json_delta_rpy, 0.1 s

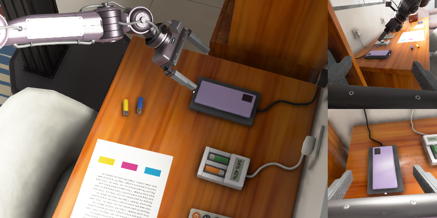R 561 -260 137, 79 0 -61, 0 -100 0, 110. L 393 107 190, 43 -90 -7, -86 -39 -33, 110. Camera 724 -1030 1333, -15 46 -88, 95 32 0

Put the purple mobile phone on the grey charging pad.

{"done": true}
